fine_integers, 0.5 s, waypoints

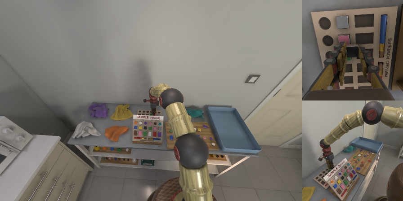R 761 -9 867, -1 0 -100, -95 30 1, 25. Base. Camera 62 173 1742, 70 -16 -69, -22 -98 0
76081,-938,86735,18512,-25237,-85,2527,0,0,0

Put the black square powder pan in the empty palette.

79687,4814,85670,18704,-25181,65,2042,20,33,-2
